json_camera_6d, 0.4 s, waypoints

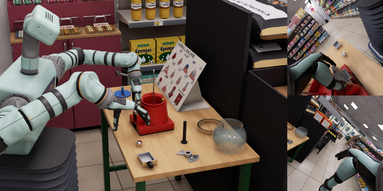R -39 89 1296, 20 84 51, 97 -23 -1, 81, tips 13 -10 103, 18 89 104, 3 90 105. L -37 33 2049, -2 90 43, -35 -41 84, 34, tips 13 -8 105, 13 -71 105, 6 -38 53. Base. Camera 1037, 0 -91 -42
{"right": {"position": [-0.039, 0.089, 1.296], "rotation": [-0.108, -0.498, 0.861, 0.973, -0.229, -0.010], "gripper": 0.081, "thumb": [0.013, -0.010, 0.103], "index": [0.018, 0.089, 0.104], "middle": [0.003, 0.090, 0.105]}, "left": {"position": [-0.037, 0.033, 2.049], "rotation": [-0.938, 0.131, -0.322, -0.347, -0.413, 0.842], "gripper": 0.034, "thumb": [0.013, -0.008, 0.105], "index": [0.013, -0.071, 0.105], "middle": [0.006, -0.038, 0.053]}, "base": [0.000, 0.000, 0.000]}

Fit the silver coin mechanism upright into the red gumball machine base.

{"right": {"position": [-0.039, 0.089, 1.296], "rotation": [-0.108, -0.498, 0.860, 0.973, -0.229, -0.010], "gripper": 0.081, "thumb": [0.013, -0.010, 0.103], "index": [0.018, 0.089, 0.104], "middle": [0.003, 0.090, 0.105]}, "left": {"position": [-0.038, 0.034, 2.052], "rotation": [-0.936, 0.134, -0.326, -0.352, -0.383, 0.854], "gripper": 0.019, "thumb": [0.013, -0.021, 0.103], "index": [0.013, -0.059, 0.104], "middle": [0.005, -0.038, 0.053]}, "base": [0.000, 0.000, 0.000]}
